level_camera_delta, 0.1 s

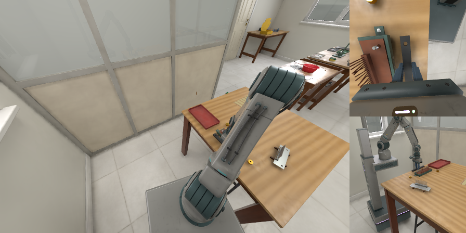R 346 707 424, -1 100 -1, -88 -1 -48, 22. Base. Camera 1514, 0 71 70, 100 0 0

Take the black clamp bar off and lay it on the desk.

R500517500500500500478 B500500500
